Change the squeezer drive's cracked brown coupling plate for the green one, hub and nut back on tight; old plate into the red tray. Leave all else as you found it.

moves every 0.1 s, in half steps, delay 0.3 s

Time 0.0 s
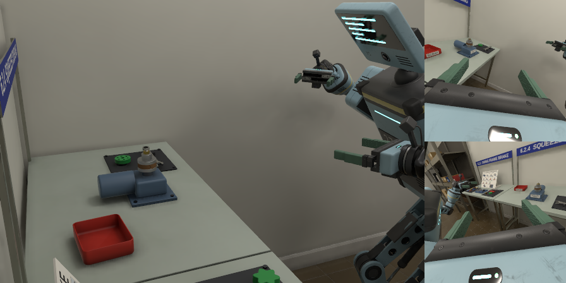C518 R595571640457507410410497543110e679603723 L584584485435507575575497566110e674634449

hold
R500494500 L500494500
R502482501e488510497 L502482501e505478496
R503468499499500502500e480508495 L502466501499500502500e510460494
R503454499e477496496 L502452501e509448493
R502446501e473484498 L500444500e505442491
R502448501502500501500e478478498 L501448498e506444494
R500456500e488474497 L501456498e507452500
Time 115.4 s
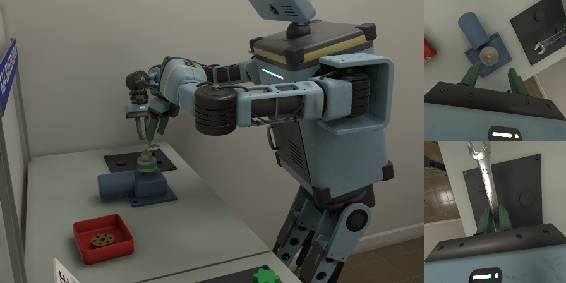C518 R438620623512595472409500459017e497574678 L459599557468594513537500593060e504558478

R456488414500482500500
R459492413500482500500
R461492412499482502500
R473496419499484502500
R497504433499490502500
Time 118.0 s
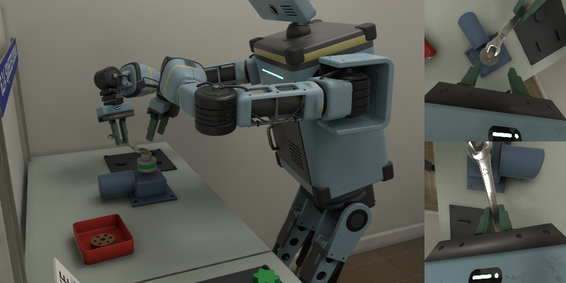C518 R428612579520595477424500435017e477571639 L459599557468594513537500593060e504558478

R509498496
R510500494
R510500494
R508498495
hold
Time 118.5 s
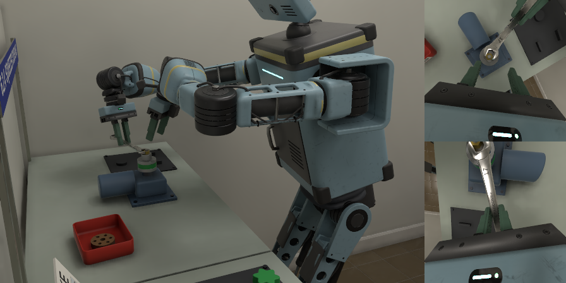C518 R430612578519595477423500436017e478572640 L459599557468594513537500593060e504558478

hold
hold
R511500509500512500500 L498492480500496500500
R522500518500526500500 L493484456500492500500
R530500520498534499500 L489474428500486500500
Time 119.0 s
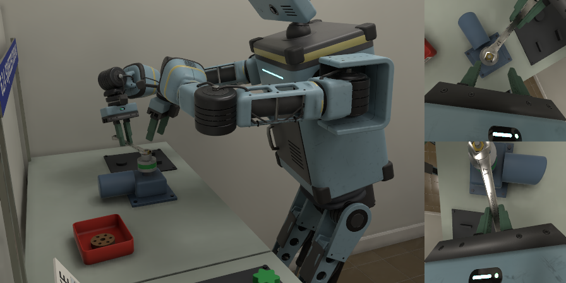C518 R432612577519595477424500435017e478572640 L459599557468594513537500593060e504558478

R534500520498536499500 L487468411500484500500
R535498519498538499500 L486464401500482500500
R536498517501538498500 L485464400498480499500
R539500513499538497500 L485462400498480499500
R542502511499538497500 L485464400500480500500
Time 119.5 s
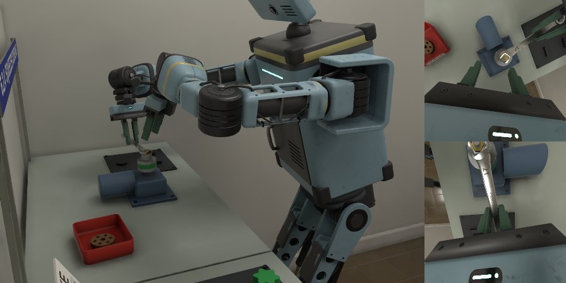C518 R437612580513595473411499455017e481575650 L456594543467594510528500596060e507556469

R543502509499538497500 L486464399500480500500
R544500505499538497500 L486462399498480499500
R545502503499538497500 L486462401498480499500
R547502500499540497500 L487466409500482500500
R546502497499540497500 L491476429500486500500
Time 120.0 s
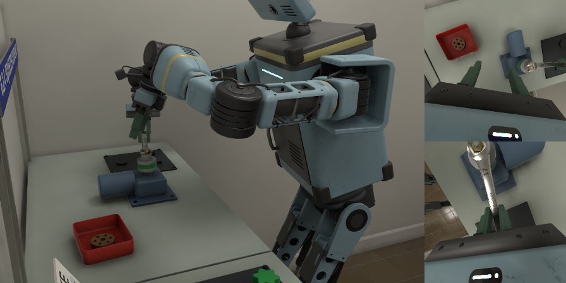C518 R446612583503595470401499488017e487577662 L451585516466594504510500599060e515552454

R545502494498538496500 L495482453500490500500
R546504490498538496500 L498488476
R547504488499540497500
R547504484499542497500
R545504483498538496500
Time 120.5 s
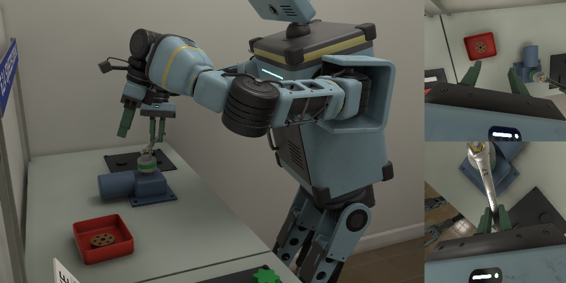C518 R456612583492595471403499523017e491578667 L447577495467594499496500600060e521549447

R531504486498524496500
R519504491
hold
hold
R513504494500504496500
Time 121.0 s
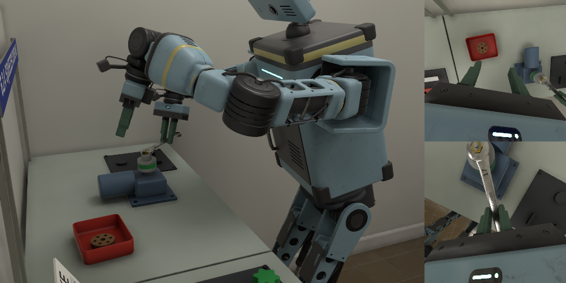C518 R463612581483595474414498551017e491580667 L447577494467594498495500600060e521548446

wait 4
L504498498
hold
L504498498
hold
hold
R519504491500512496500
R528504484500522496500e492502486
R537502477499532497500
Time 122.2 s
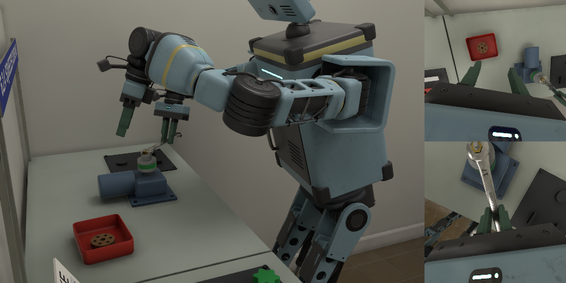C518 R464612580483595474414499551017e491580667 L447577494467594498495500600060e521548446

R540502472499538497500
R540502468500542496500
R539502465499542495500
R537502461498542496500
R534502458498542496500e476506439
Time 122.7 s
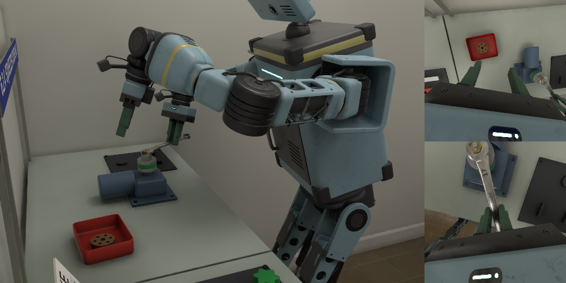C518 R469612577477595479428498570017e489581663 L447577494467594498495500600060e521548446

R534502455498542496500e471486439
R531502451498542496500e469470438
R528502449498542496500e470464436
R524504447498542496500e472462433
R520504447498542496500e475460432
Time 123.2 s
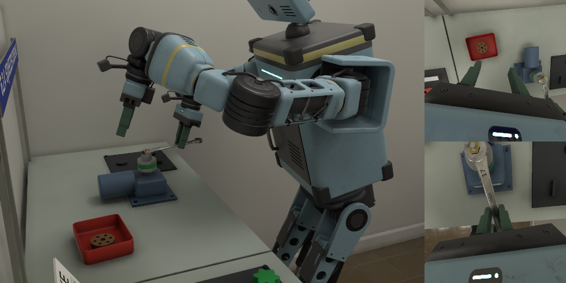C518 R475612570471595488457499590018e483582651 L447576494467594498495500600060e521549446

R516504445497540498500e479460429
R512502444497538498500e483464434
R509502445495536497500e489468440
R504502449494532499500e493470449
R502502453494528499500e494470455
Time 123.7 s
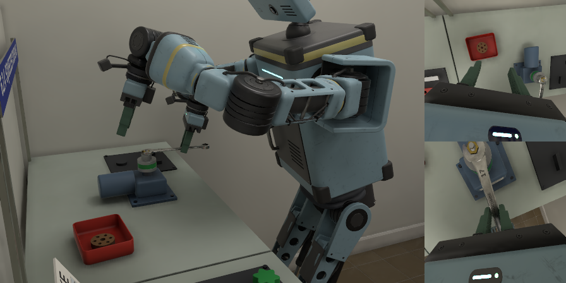C518 R479612561469595499490497599018e477570636 L448576495467594498495500600060e521548446

R500502456494522499500e497476461
R500502461494518499500e499484467 L500502493
R500502465493512500500e500492477
hold
hold
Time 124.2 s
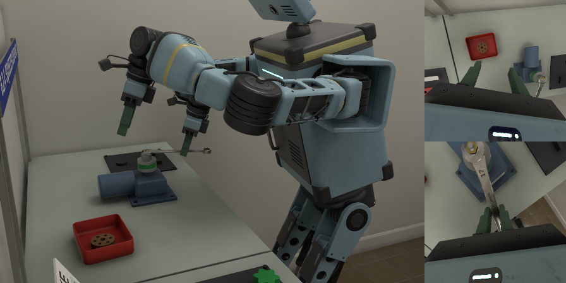C518 R479612555470595506512497599018e474562625 L448576495466594498495500600060e521548446

hold
R500500488494490499500
R502500501494478499500
R515500506496484500500
R531500511
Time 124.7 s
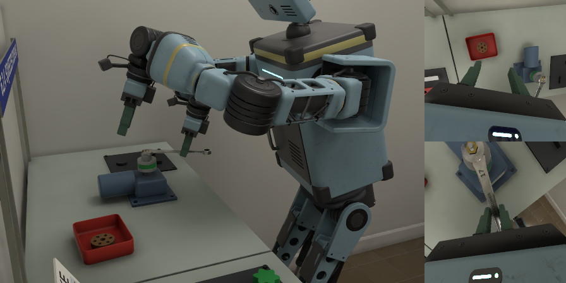C518 R479612554470595506513498599018e474560623 L448576495466594498495500600060e521548446

R540498512500496500500
R541492510
R533474510500498500500e499462495
R523460512500496500500e499442502
R508466518500488500500
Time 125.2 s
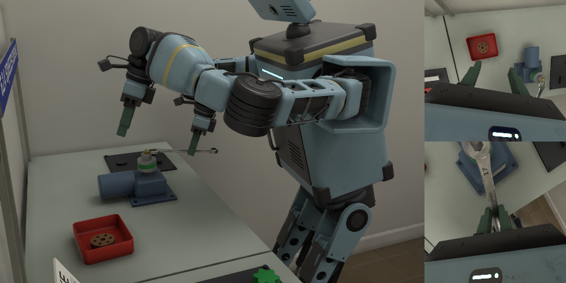C518 R486612556470595501503500600017e474561628 L448576494466594498495500600060e521548446

R491484527500482500500
R477498535500472500500
R468502542500466500500
R466504545500466500500
R466504545502466501500
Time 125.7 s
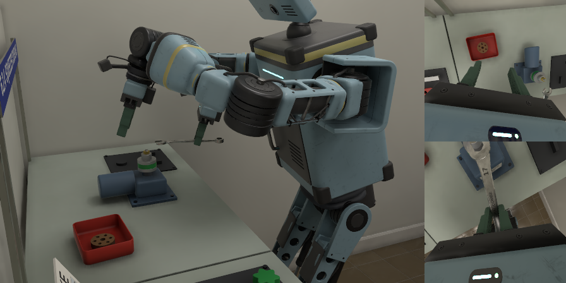C518 R488605561470595497492501600017e474553632 L448577494467594498495500600060e521548446

R466502542502464501500
R465502544499464502500
R466504545499464502500
R466504545500464500500
R467504543500464500500
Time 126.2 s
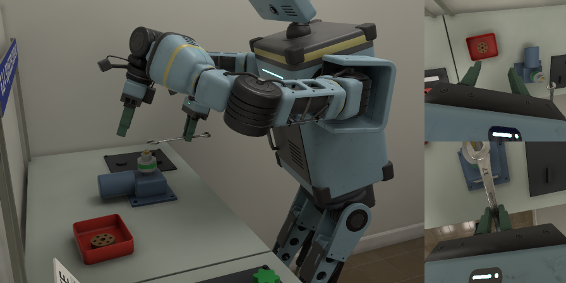C518 R480606573472595488460500592017e480554653 L448576494466594498495500600060e521548446

R467504543500464500500
R466504545500462500500
R466502545499462502500
R466502545499464502500
R466502545500464500500
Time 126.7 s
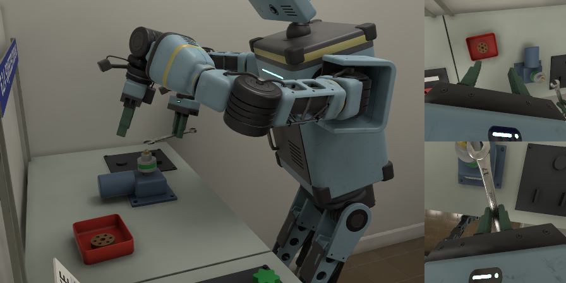C518 R471608586478595480432500573017e490555672 L448576494467594498495500600060e521548446

R466504545500464500500
R466504545499462502500
R468504546499462502500
R468504546500464500500
R468508546502464501500
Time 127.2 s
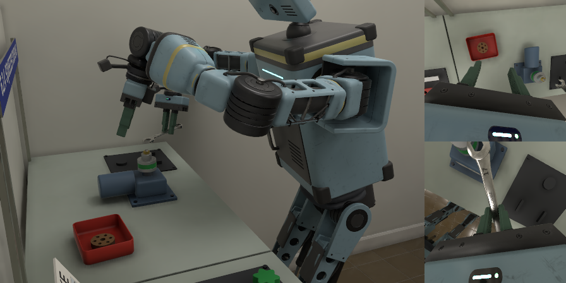C518 R462609598486595473411500546017e499556683 L448576494467594498495500600060e521548446

R468514546502464501500
R468526546500464500500
R470538547499462502500
R470548547499462502500
R470554547500464500500
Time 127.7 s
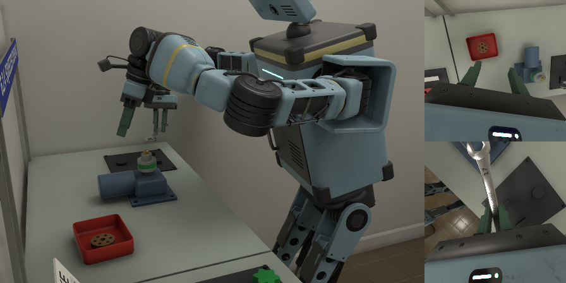C518 R454611611496595470401500514017e504557687 L448576494467594498495500600060e521548446

R470558547500464500500e490512489
R472558548499464502500e488512488
R474556540499468502500
R481556533500476500500
R488546521502486501500
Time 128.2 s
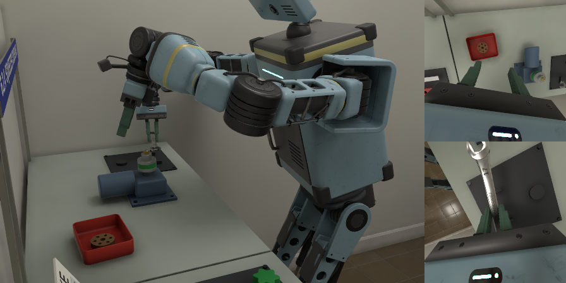C518 R446625625506595470402500480017e504561687 L448576494466594498495500600060e521548446

R495540509
R499534502500498500500
R500528500
R501516498
hold
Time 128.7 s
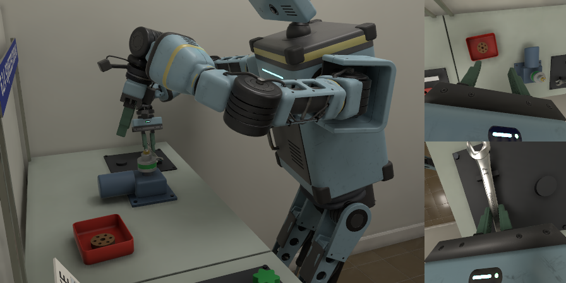C518 R442639631510595472406500465017e501565684 L448576494467594498495500600060e521548446

hold
R500500500500500500534
hold
hold
hold
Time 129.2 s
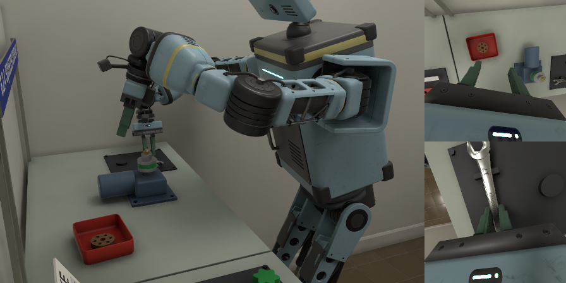C518 R442642631510595472406500465017e500567683 L448576494467594498495500600060e521548446

R500496500
R500480500
R500460500
R502442497500504500500
R506434494500510500500
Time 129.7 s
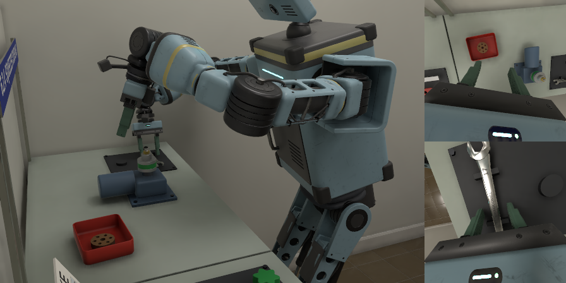C518 R442641631511595472406500465051e500567683 L448577494467594498495500600060e521548446

R509442489500518500500
R510458483500526500500
R511464481500530500500
R512466479501532498500
R515466479501534498500
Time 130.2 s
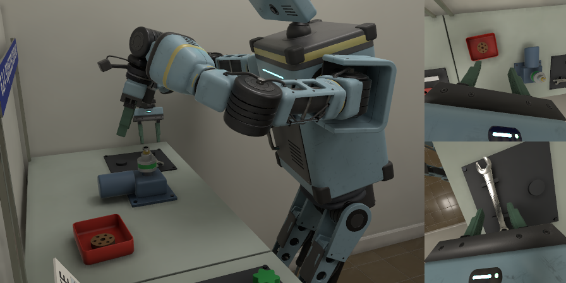C518 R444626629507595471403500474051e503562686 L448576494467594498495500600060e521548446

R515466479500534500500e510482511
R515466479500534500500
R515466479500534500500
R514466480503534499500
R511470481501530498500
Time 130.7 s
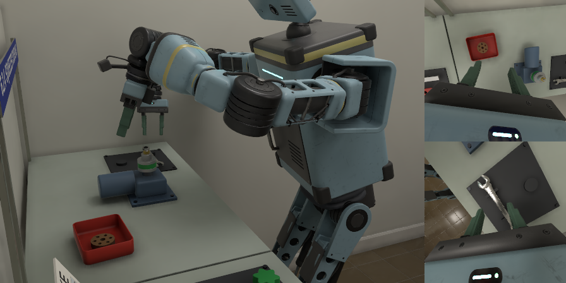C518 R447617623498596471400500505051e506558689 L448577494467594498495500600060e521548446

R509478485500522500500
R508484491500516500500
hold
hold
R500500500
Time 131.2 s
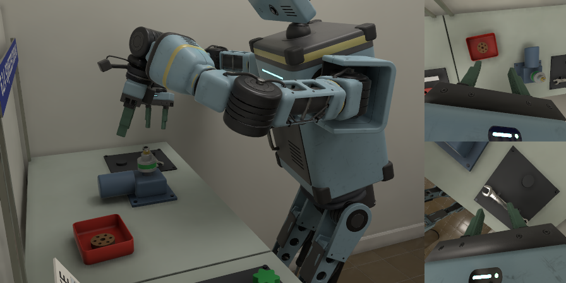C518 R450610618491596473405500531051e507556690 L448576494467594498495500600060e521548446

hold
hold
hold
hold
hold
